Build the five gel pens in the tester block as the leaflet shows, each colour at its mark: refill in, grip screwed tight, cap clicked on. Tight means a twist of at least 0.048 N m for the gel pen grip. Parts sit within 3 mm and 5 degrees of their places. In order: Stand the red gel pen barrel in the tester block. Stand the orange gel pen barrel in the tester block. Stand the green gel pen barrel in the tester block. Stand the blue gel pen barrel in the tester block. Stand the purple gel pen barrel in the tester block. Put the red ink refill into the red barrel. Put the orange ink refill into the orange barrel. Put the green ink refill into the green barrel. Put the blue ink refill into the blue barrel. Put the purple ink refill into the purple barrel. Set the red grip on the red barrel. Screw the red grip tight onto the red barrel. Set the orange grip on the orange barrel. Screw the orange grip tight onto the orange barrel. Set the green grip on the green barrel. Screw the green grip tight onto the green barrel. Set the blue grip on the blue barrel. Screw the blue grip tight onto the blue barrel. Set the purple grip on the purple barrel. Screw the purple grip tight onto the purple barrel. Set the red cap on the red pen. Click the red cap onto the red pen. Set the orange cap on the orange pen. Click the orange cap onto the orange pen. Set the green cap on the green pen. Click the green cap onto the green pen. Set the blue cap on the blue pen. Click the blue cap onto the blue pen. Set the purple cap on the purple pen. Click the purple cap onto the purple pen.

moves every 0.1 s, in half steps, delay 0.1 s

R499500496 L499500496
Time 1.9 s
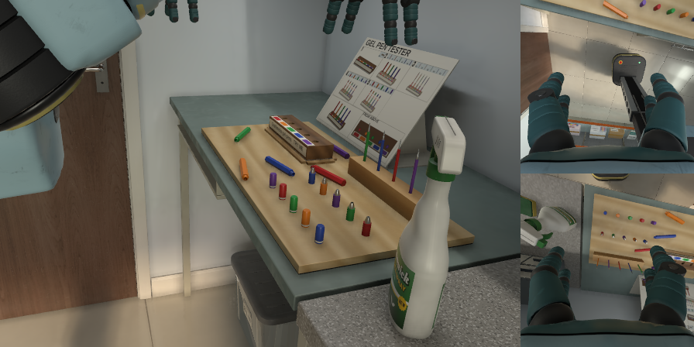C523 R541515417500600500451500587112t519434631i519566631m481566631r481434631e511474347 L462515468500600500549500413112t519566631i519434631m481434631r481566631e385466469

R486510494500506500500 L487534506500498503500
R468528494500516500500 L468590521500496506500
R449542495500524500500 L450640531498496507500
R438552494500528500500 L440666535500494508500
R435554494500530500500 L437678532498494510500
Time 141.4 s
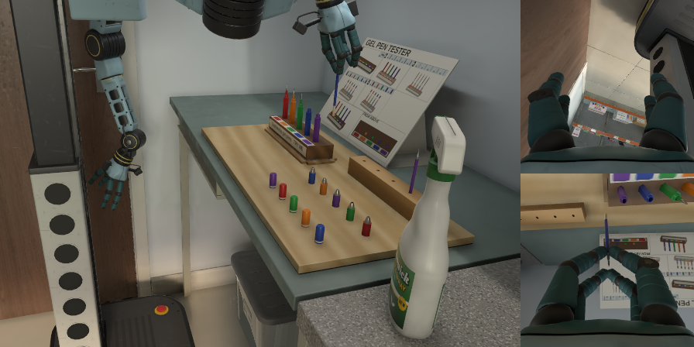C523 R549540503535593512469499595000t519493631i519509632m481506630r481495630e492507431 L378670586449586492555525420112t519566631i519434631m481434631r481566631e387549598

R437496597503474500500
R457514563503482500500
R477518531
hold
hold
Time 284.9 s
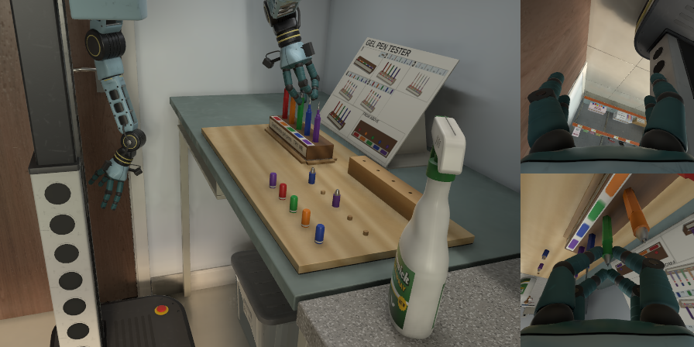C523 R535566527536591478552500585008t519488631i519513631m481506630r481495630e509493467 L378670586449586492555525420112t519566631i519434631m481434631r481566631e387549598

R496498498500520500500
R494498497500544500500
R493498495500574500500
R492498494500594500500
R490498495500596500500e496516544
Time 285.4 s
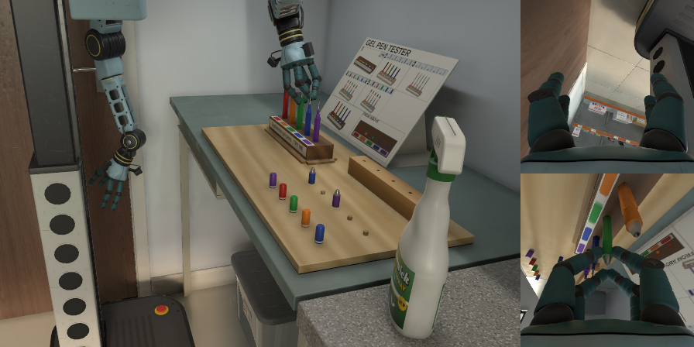C523 R534566527529591469573500569009t518488631i519513631m481505630r481495630e509494470 L378670586449586492555525420112t519566631i519434631m481434631r481566631e387549598

R490498495500588500500
R492498497499570499500
R493498495499554499500
R494498497500534500500i500479489
hold
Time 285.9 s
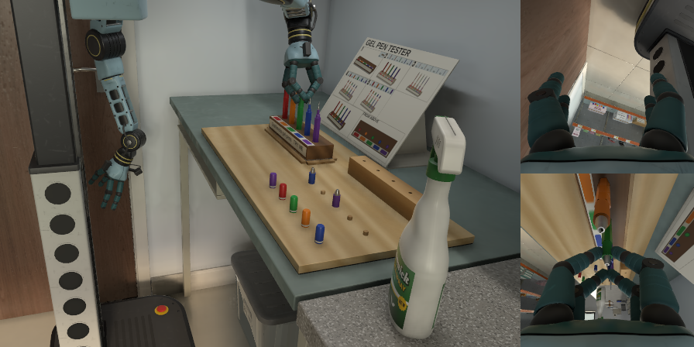C523 R533566526509590458598500522008t518488631i519512630m481505630r481495630e508498477 L378670586449586492555525420112t519566631i519434631m481434631r481566631e387549598

hold
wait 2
Rt500508497i500489496m500490495r500510495
Rt500499500i500499500m500501500r500501500
Rt500498500i500502500m500502500r500498500
Rt500496500i500504500m500504500r500496500
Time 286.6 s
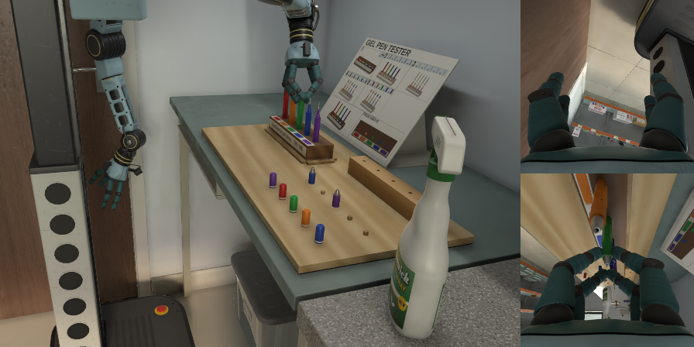C523 R532566526507591458598500517009t517487631i519513631m481506630r481494630e508498477 L378670586449586492555525420112t519566631i519434631m481434631r481566631e387549598

Rt501494500i500507500m500509500r500490500
Ri500507500m500509501r500490501
Rt501498500i500502500m500508501
Rr500495501
Rr500497500
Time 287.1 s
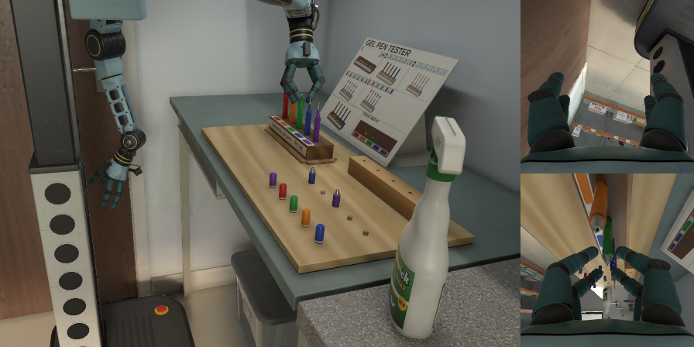C523 R532566526507591458599500517023t518481631i519520631m481516631r481484631e508498477 L378670586449586492555525420112t519566631i519434631m481434631r481566631e387549598

hold
hold
R497474497t500499500i500502500m500502500r500498500
R499450493501496499500
R500432467504478502500
R503434432507456505500
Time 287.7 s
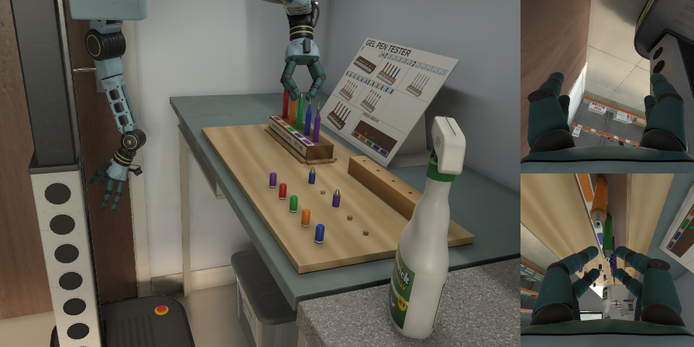C523 R532563526507591459598500518023t519480631i519520631m481519631r481480631e508497476 L378670586449586492555525420112t519566631i519434631m481434631r481566631e387549598

R507456386511432506500
R511484348511416506500e468466313
R510514324510406505500e439476299
R509536319506402503500e410484299
R505558326501400499500e389496320
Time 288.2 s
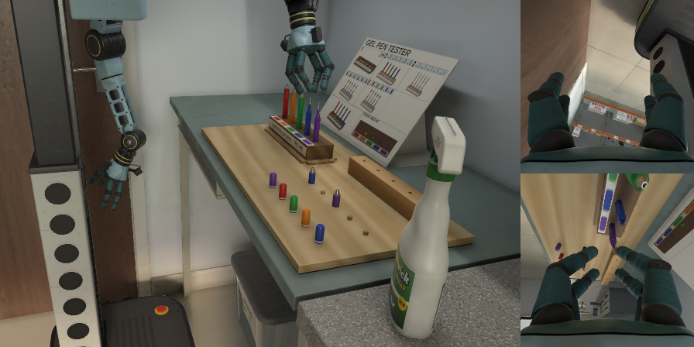C523 R535556504521594472581500559024t519480631i519520631m481520631r481480631e505490447 L378670586449586492555525420112t519566631i519434631m481434631r481566631e387549598

R504576337497402494500
R503598360496404490500
R503610384494410487500
R500604422495428488500
R498588456495448491500
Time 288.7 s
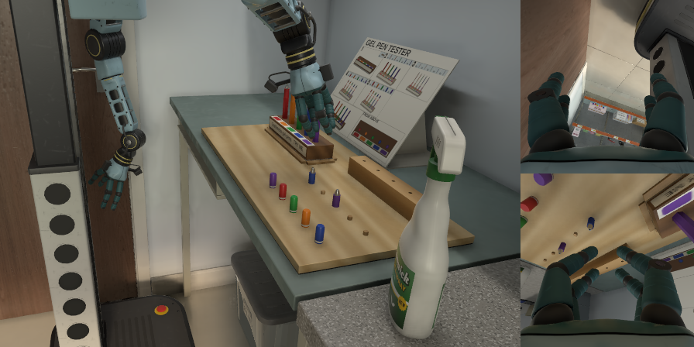C523 R538572473537592492526498597024t519480631i519520631m481520631r481480631e483490417 L377670586449586492555525420112t519566631i519434631m481434631r481566631e387549598

R497558481497470494500
hold
hold
hold
hold
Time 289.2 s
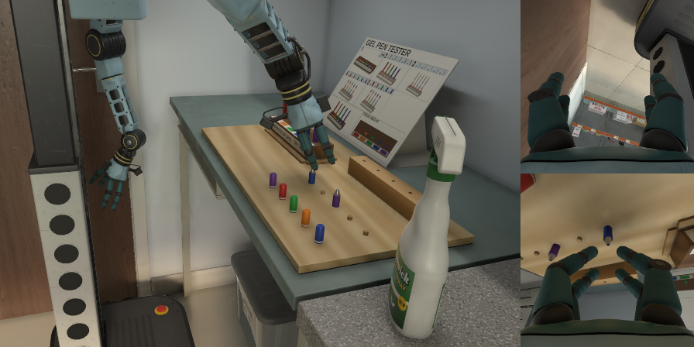C523 R538584467542591499502500600024t519480631i519520631m481520631r481480631e479492414 L378670586449586492555525420112t519566631i519434631m481434631r481566631e387549598

hold
hold
hold
R500498503
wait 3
R497514503
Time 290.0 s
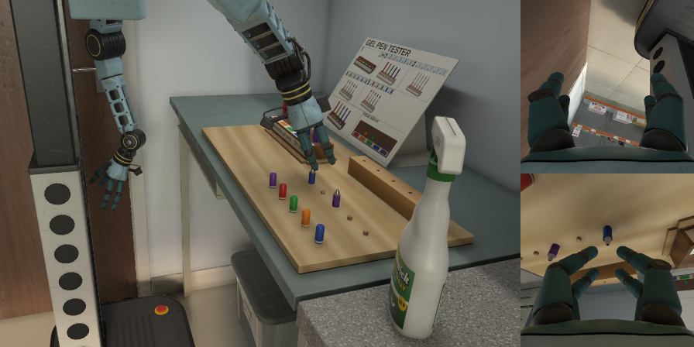C523 R538584467542591499502500600024t519480631i519520631m481520631r481480631e480492414 L378670586449586492555525420112t519566631i519434631m481434631r481566631e387549598

R496530504
R496540504
R497540503
R497528500
hold
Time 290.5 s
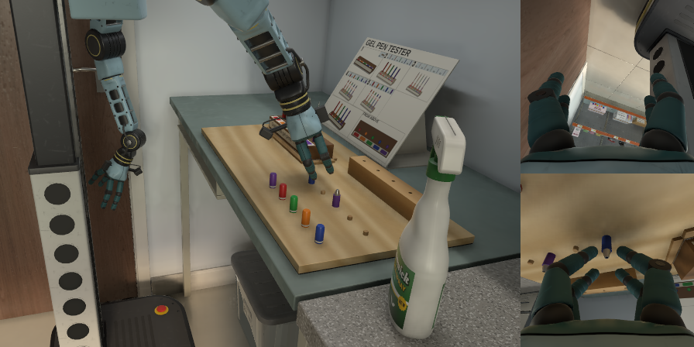C523 R538590468542591499502500600024t519480631i519520631m481520631r481480631e482494416 L378670586449586492555525420112t519566631i519434631m481434631r481566631e387549598

hold
Rt500505500i500496500m500495500r500505500
hold
Rt500505500i500496500m500495500r500505500
Rt500505500i500496500m500495500r500505500
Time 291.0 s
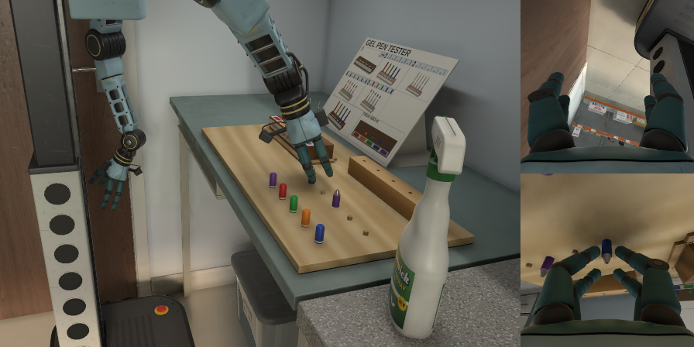C523 R538591468542591499502500600017t519484631i519517631m481516631r481483631e482495417 L378670586449586492555525420112t519566631i519434631m481434631r481566631e387549598

Rt500505500i500496500m500495500r500505500
Rt500505500i500496500m500495500r500505500
Rt500500499i500501500m500495500r500505500
Rt500500499i500501500m500495500r500505500
Rm500495500r500505500
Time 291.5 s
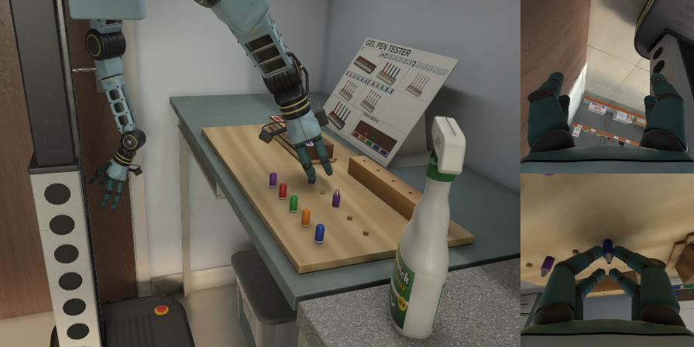C523 R538591468542591499502500600012t519487631i519516631m481509631r481490631e482495417 L378670586449586492555525420112t519566631i519434631m481434631r481566631e388549598

Ri500498500m500499500r500501500
Rt500504499i500493498m500496498r500505498
Rt500507497i500488496m500491495r500509495
Rt500509497i500487495m500489494r500512494
hold
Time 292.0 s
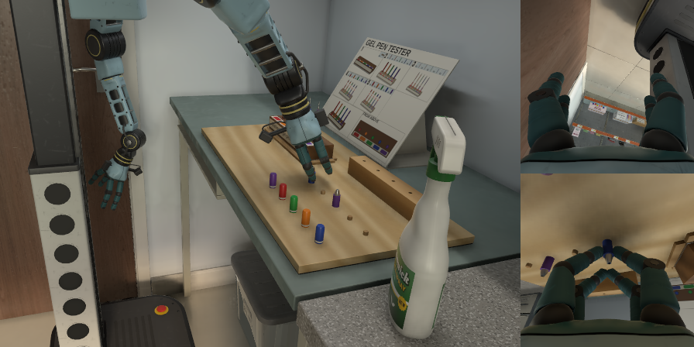C523 R538591468542591499502500600009t519489631i519514631m481506630r481494630e482495417 L378670586449586492555525420112t519566631i519434631m481434631r481566631e387549598

Rt500508497i500487495m500489495
hold
hold
R497488500
R497472503500498500500
R498442510497482503500
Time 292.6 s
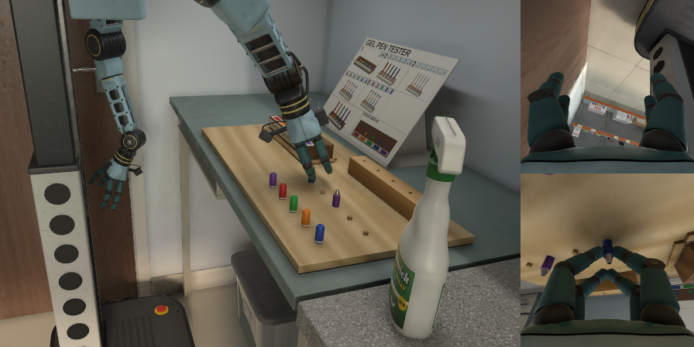C523 R538591468542591499502500600009t519489631i519514631m481505630r481494630e482495417 L378670586449586492555525420112t519566631i519434631m481434631r481566631e387549598

R499414525495460507500
R500390554497438508500
R499380585498424510500
R500384613500416508500e524472511
R499392633501410507500
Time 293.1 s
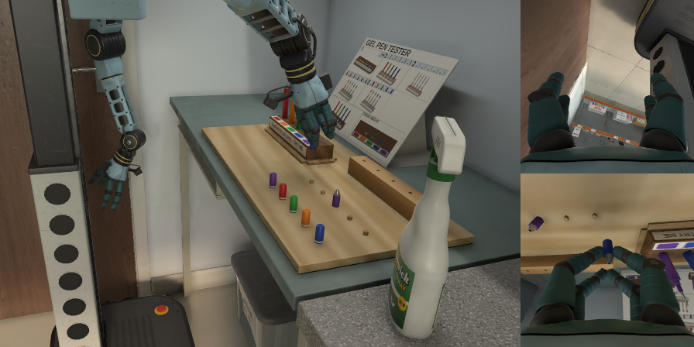C523 R537570480535593513463501593009t519489631i519514631m481505630r481494630e480489414 L378670586449586492555525420112t519566631i519434631m481434631r481566631e387549598

R500406646503408503500
R498418653506410500500
R498434653507412496500
R498450647509418495500
R497478619509436495500
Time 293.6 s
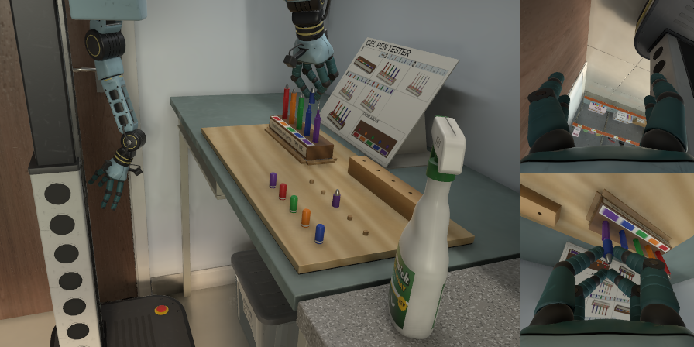C523 R537555507522593531419499559009t519489631i519514631m481505630r481494630e490486422 L378670586449586492555525420112t519566631i519434631m481434631r481566631e387549598

R497502583509454495500
R496510547
hold
R497504506501496499500
hold
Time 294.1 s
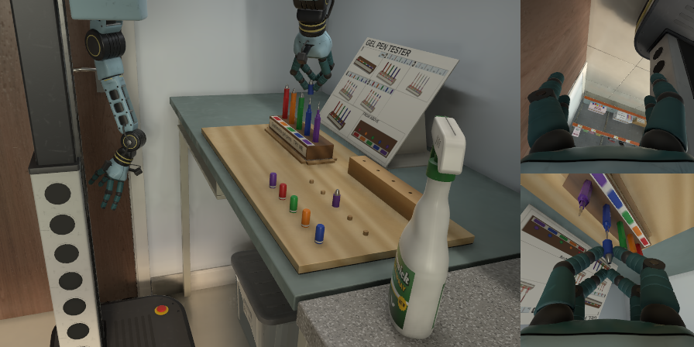C523 R537555520515591539407499537009t519489631i519514631m481505630r481494630e497487431 L378670586449586492555525420112t519566631i519434631m481434631r481566631e387549598

hold
hold
R500510500503500503500
R503522500507500507500
R501536499e504510507
R501546499504500504500
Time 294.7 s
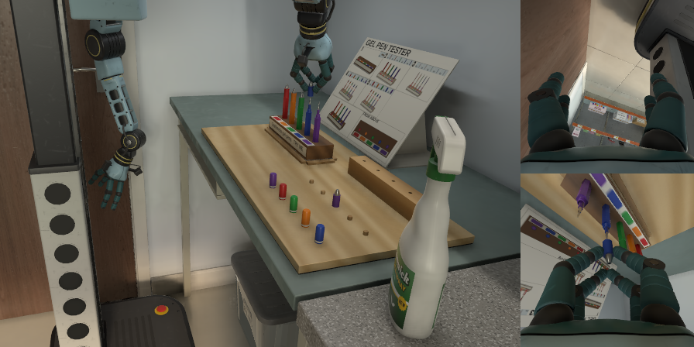C523 R537556521513590540407497536009t519489631i519514631m481505630r481494630e497488432 L378670586449586492555525420112t519566631i519434631m481434631r481566631e387549598

R499546499
R499538499
R497522500
hold
hold
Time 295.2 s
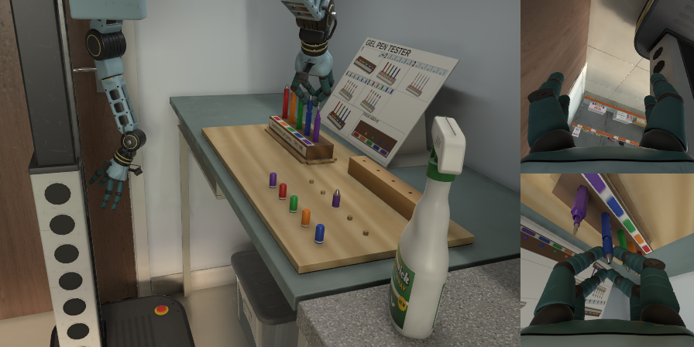C523 R538565521511590542407495536009t519489631i519514631m481505630r481494630e498490433 L378670586449586492555525420112t519566631i519434631m481434631r481566631e387549598

hold
hold
R499502499496526496500
R500502497493558493500
R502502493493598493500
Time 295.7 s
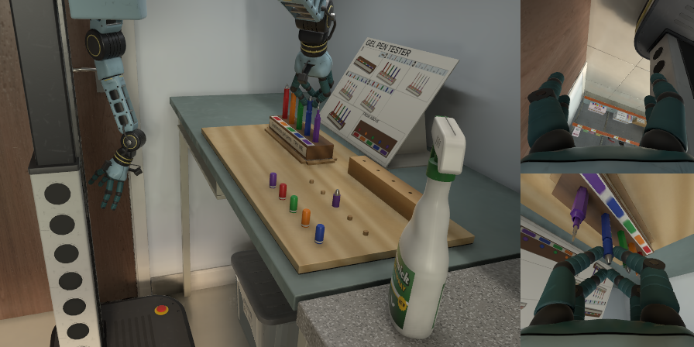C523 R538565520513590541408495539009t519489630i519514631m481505630r481494630e498490433 L378670586449586492555525420112t519566631i519434631m481434631r481566631e388549598

R505500493496628496500
R505500490499648496500e527516551
R505500490500656497500e535518571
R502500487499660496500
R499500487499660496500
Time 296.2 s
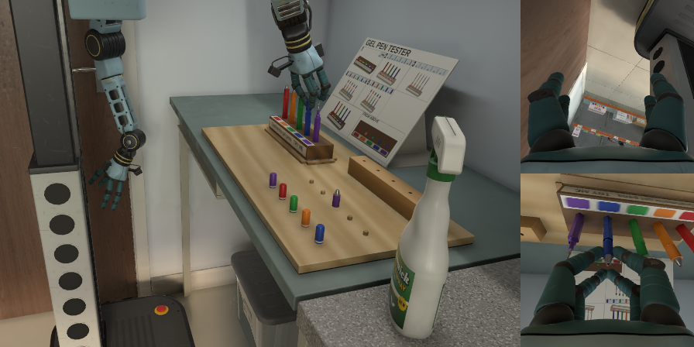C523 R539565518540591509478500597008t518489631i519514631m481505630r481494630e503493443 L378670586449586492555525420112t519566631i519434631m481434631r481566631e387549598

R494500487499660496500
R489500488499660496500e521532595
R486500491499660499500e515528591
R485500492499660499500
R483500496497660500500
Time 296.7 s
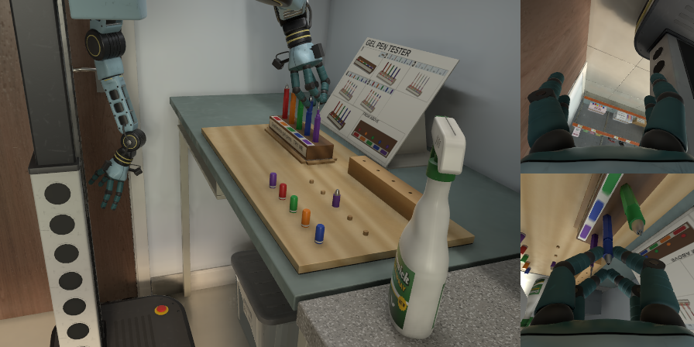C523 R538565515530591471570500571008t519489631i519514631m481505630r481494630e507498458 L378670586449586492555525420112t519566631i519434631m481434631r481566631e387549598

R482500498497660500500
R482502500497660500500e499516550
R481502503499660499500e500506530
R485500508500660500500e499508514
R488500511500660500500e496514493
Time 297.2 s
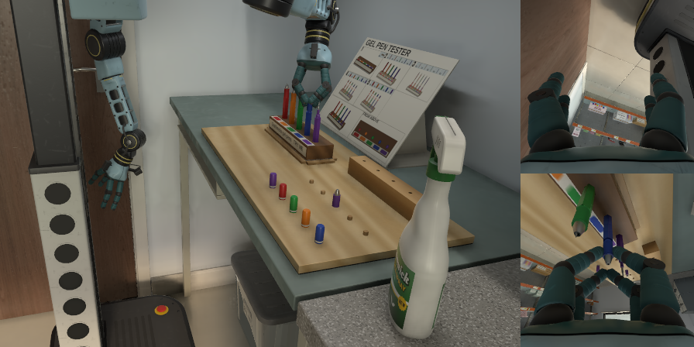C523 R534565514487591460595500468008t519489631i519514631m481505630r481494630e507502469 L377670586449586492555525420112t519566631i519434631m481434631r481566631e387549598

R491500511500660500500e493520471
R494502511499654501500e490518453
R497500508500632503500e488520448
R498500507500598503500t500506497i500491496m500492496r500508496e488514454
R499500501501540501500t500502499i500497499m500497499r500503499
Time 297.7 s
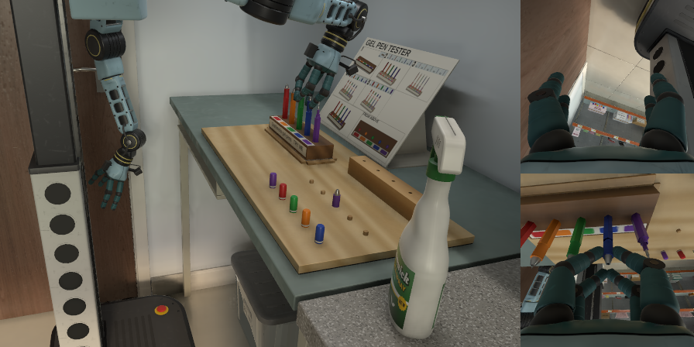C523 R532565517459591492518499402008t519489631i519514631m481505630r481494630e506505464 L378670586449586492555525420112t519566631i519434631m481434631r481566631e387549598

R499500496501482501500t500499500i500501500m500501500r500499500
R500500492500426500500t500497500i500503500m500503500r500497500
R502500490500390500500t500495500i500505500m500505500r500495500
R505500493500368500500t500493500i500507500m500510500r500491500
R506498495500360500500t500496500i500504500r500491500e509478543
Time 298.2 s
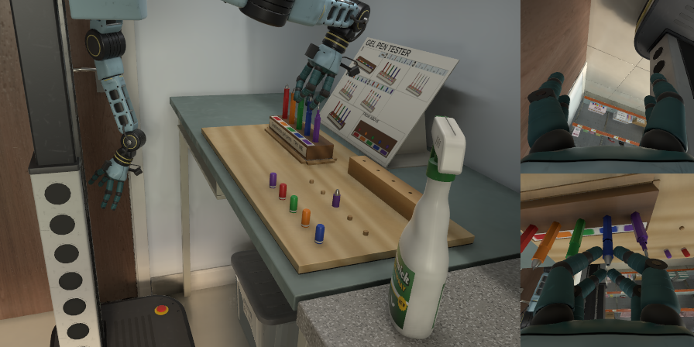C523 R533565516460591487530500405015t518486631i519517631m481508630r481491631e506505465 L378670586449586492555525420112t519566631i519434631m481434631r481566631e387549598

R506496495499356499500i500499500e509476527
R506496495499356499500e507476507
R506498495499356501500m500502500e505476490
R507498496499356501500
R509500498499356501500
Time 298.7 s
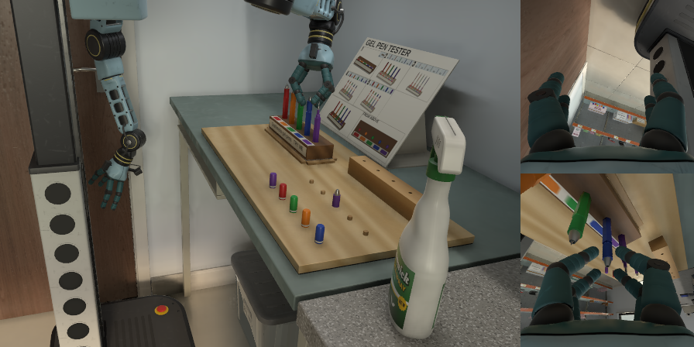C523 R535565515489591459597500474021t518481631i519518631m481517631r481482631e507501470 L377670586449586492555525420112t519566631i519434631m481434631r481566631e387549598

R507500502500356500500
R506498503500356500500e499472439
R504498504500356500500
R503498506500356500500
R500500506499356501500e484468417
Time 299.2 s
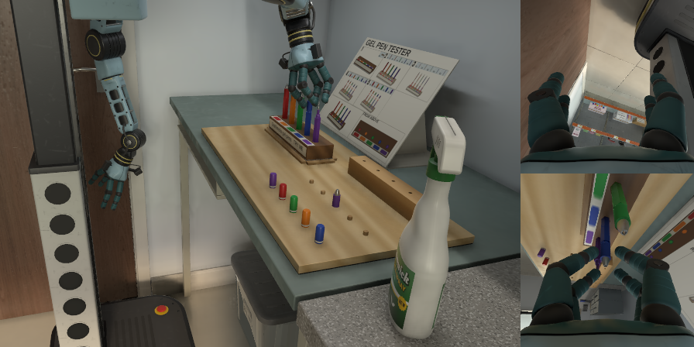C523 R538565516529591470573499569020t518481631i519518631m481518631r481482631e508496460 L378670586449586492555525420112t519566631i519434631m481434631r481566631e387549598

R500498506500356500500
R498498507500356500500
R497498508500356500500
R498498510500356500500
R497498511501356499500e473480446
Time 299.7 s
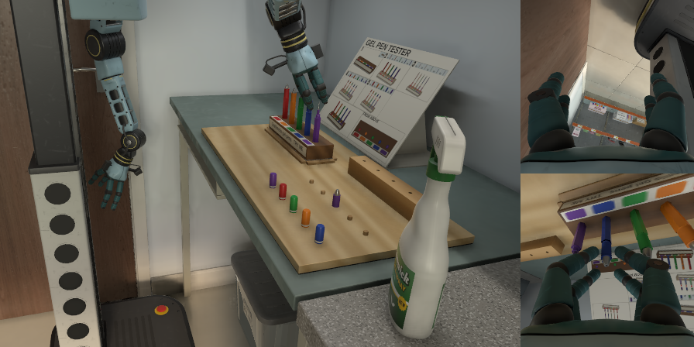C523 R539565518541591508480500598020t518481631i519518631m481518631r481482631e503491442 L378670586449586492555525420112t519566631i519434631m481434631r481566631e387549598

R497498511501362499500e482478465
R495496510504382499500
R497496508504410499500t500504500i500496500m500496500r500504500
R498496504503446500500
R499496501501476499500i500496500
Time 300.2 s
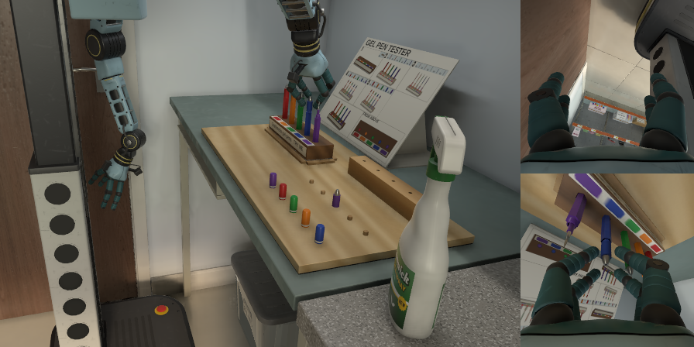C523 R537566521519591537411500545019t518482631i519517631m481517631r481483631e499487435 L378670586449586492555525420112t519566631i519434631m481434631r481566631e387549598

R497498500500494500500t500504500i500496500m500496500r500504500
Ri500496500r500504500
Rt500499500i500501500m500496500r500504500
Ri500501500m500496501r500504501
Rr500504501
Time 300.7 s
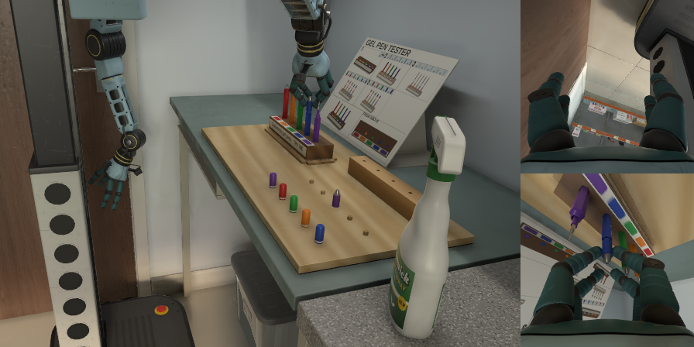C523 R537565521515591540407500536012t518486631i519514631m481512631r481488631e499487434 L378670586449586492555525420112t519566631i519434631m481434631r481566631e387549598

Rm500496500r500504500
R499498499500514500500m500495500r500505500
R502500496500540500500t500502499i500495498m500496498r500504498
R503500494500576500500t500506498i500490496m500492496r500508496
R505500493500612500500t500504501i500495500m500497500r500503500
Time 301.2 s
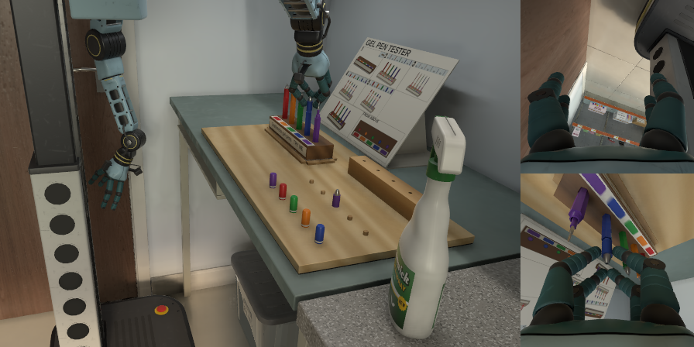C523 R537565521518591538410500543013t518485631i519514631m481507631r481493631e499487434 L378670586449586492555525420112t519566631i519434631m481434631r481566631e387549598

R506498492500638500500t500501500i500498500m500496499r500504499
R506498489500652497500t500504498i500494497m500491496r500509496e530518560
R503498489500658497500t500507496i500488494m500487493r500514493e534520577
R502498487499660496500i500489495e535520590
R496496487499660496500i500489496m500487494e531524596
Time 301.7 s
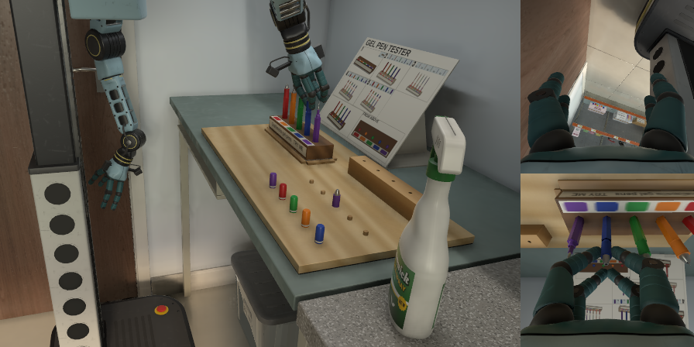C523 R539566518540591509478500598009t518486630i519512630m481506631r481494631e503490442 L378670586449586492555525420112t519566631i519434631m481434631r481566631e387549598

R491498487497660497500e525524596
R486498488499660499500t500507498
R485498489499660499500
R483498493497658500500
R483498496499658501500e500530562
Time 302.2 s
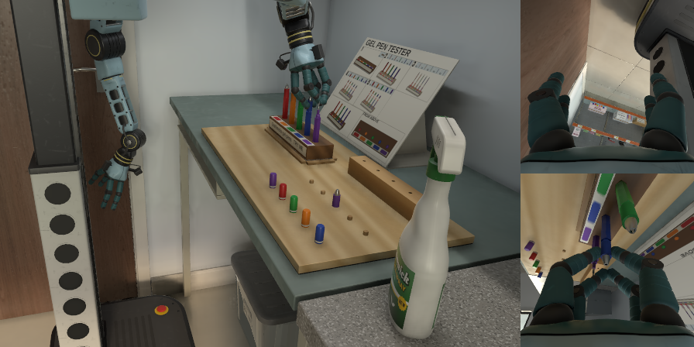C523 R538566515526591468578500562009t518486630i519511630m481506631r481495631e508496460 L378670586449586492555525420112t519566631i519434631m481434631r481566631e387549598

R480498499499658501500e497526551
R482498500500658500500e497526535
R483498505499658499500e495522518
R484500506499656499500e494522500
R488500508500656500500e494520478
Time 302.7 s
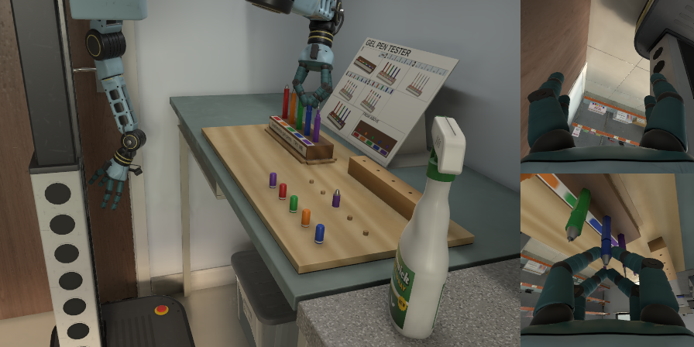C523 R534566514482591462590500457009t518486630i519511630m481506631r481495631e507502470 L378670586449586492555525420112t519566631i519434631m481434631r481566631e387549598

R490500509500656500500
R494498511500644500500
R497498508499618501500
R498498504500568503500t500504499i500495498m500493497r500507497
R499498499501508501500t500501500i500500499m500499500r500500501
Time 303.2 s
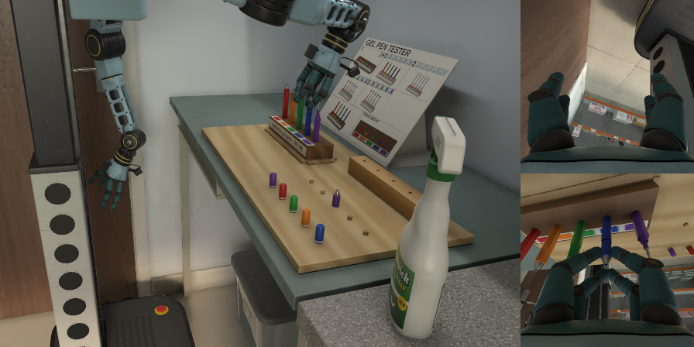C523 R532566517458591496509500400009t518486630i519511630m481506631r481495631e505506462 L378670586449586492555525420112t519566631i519434631m481434631r481566631e387549598

R499498496500450500500t500498500i500502500m500502500r500498500
R502500493500404500500t500496500i500504500m500504500r500496500
R505500493499376499500t500494500i500505500m500511500r500489499e511478557
R506498495500362500500t500495500i500505500m500510500e510476553
R507496493499356499500t501500500i500502500e508476536
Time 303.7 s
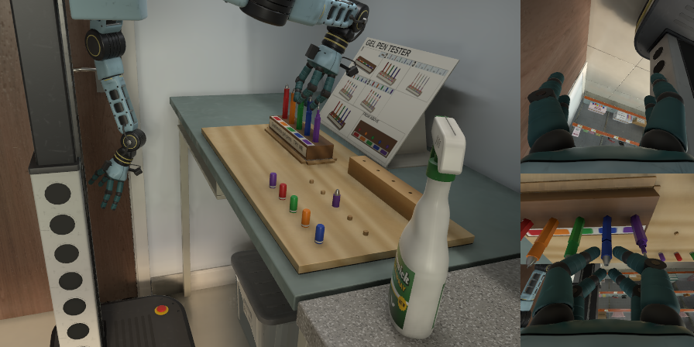C523 R533566516461591484538500408017t518482631i519516631m481510631r481490631e506505466 L378670586449586492555525420112t519566631i519434631m481434631r481566631e387549598

R507496493500356500500t500502500e506478519
R507498493499356499500t500502500e506480500
R507498496500356500500e506478486
R507500499500356500500e504476469
R506498500499356501500
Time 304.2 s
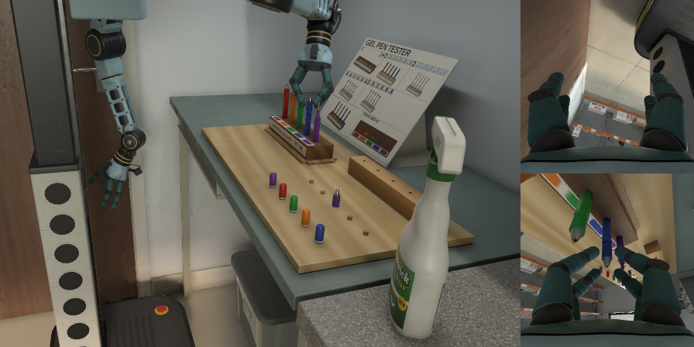C523 R536566515498591458600500494019t518482631i519518631m481518631r481482631e508499468 L378670586449586492555525420112t519566631i519434631m481434631r481566631e387549598

R506498500497356500500
R504498502497356500500
R504498504500356500500e494470430
R503500506500356500500
R501498507500356500500
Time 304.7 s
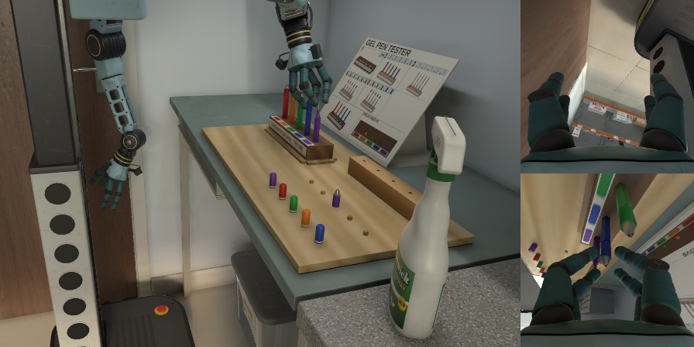C523 R538566516535590476557500582019t518482631i519518631m481518631r481482631e507494455 L378670586449586492555525420112t519566631i519434631m481434631r481566631e387549598

R498498507500356500500
R497498508500356500500e469476415
R497498508500356500500e467476422
R495498510500356500500e471476438
R497498511500356500500e477478454
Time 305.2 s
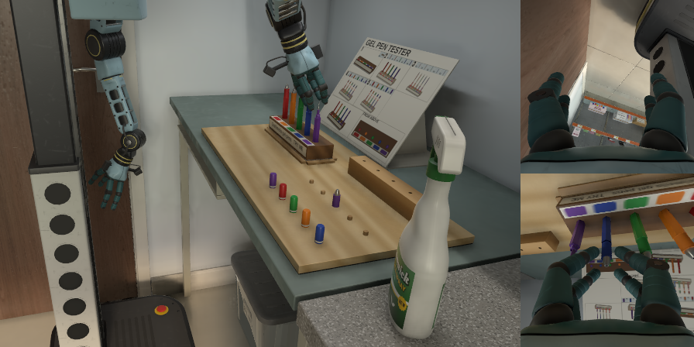C523 R539566518540591512470500595019t518482631i519518631m481518631r481482631e503490441 L378670586449586492555525420112t519566631i519434631m481434631r481566631e387549598

R497496511503370500500e484484471
R498496510504394499500e492490485
R498496507504430499500t500504500i500496501m500494500r500505500
hold
Rt500504500i500496500m500494500r500505500
